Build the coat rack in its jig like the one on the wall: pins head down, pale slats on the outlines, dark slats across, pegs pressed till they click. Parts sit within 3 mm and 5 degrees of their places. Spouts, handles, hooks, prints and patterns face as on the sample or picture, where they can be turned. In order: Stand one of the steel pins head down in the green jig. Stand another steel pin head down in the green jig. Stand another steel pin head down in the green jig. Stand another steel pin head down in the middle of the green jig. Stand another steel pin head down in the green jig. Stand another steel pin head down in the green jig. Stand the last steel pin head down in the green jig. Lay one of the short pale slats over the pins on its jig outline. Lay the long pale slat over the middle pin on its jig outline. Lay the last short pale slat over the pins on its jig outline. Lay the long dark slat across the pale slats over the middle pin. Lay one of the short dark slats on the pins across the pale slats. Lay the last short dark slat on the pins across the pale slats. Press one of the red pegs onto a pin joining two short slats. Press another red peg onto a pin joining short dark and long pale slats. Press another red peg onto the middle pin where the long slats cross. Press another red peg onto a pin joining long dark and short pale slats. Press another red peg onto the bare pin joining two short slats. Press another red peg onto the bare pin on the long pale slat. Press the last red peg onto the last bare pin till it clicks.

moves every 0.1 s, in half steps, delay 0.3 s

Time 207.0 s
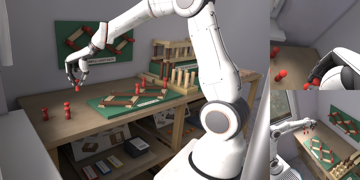C520 R434581490494599513403491523003t522553676i534576677m508577678r486560580l469560573e543488412

R587506557502512496500
R587512557501512498500
R583516552501510498500t500518494r499501499
R577518547501508498500
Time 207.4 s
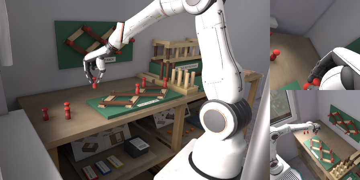C520 R453581503495599515406491532003t522553676i534576677m508577678r486560580l469560573e550486411

R558518536
R538516523
R518508510
hold
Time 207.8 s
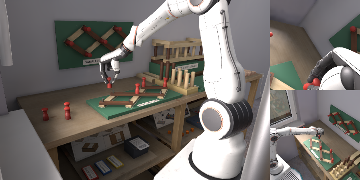C520 R470585514496599515408491538003t522553676i534576677m508577678r485561579l469560572e554486413

hold
R499498497501500498500
hold
hold
